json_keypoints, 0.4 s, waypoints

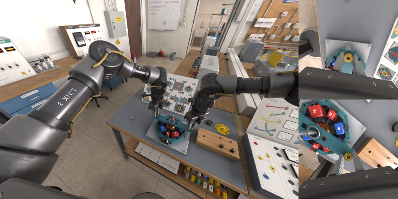R 521 -159 133, 1 0 -100, 54 -84 1, 27. L 583 59 128, -1 0 -100, 92 -39 -1, 26. Base. Camera 134 17 631, 75 15 -65, 19 -98 0
{"right": {"points": [520.1, -159.1, 253.1, 508.2, -139.5, 132.9, 533.7, -178.9, 133.2]}, "left": {"points": [584.0, 59.1, 248.3, 604.7, 50.2, 128.2, 562.1, 68.4, 128.4]}, "base": [0.0, 0.0, 0.000]}

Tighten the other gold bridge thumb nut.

{"right": {"points": [520.1, -159.7, 252.3, 523.4, -150.6, 132.3, 516.4, -169.3, 132.3]}, "left": {"points": [583.8, 58.8, 248.6, 586.3, 48.6, 128.7, 581.0, 67.9, 128.6]}, "base": [-0.3, 0.0, -0.001]}
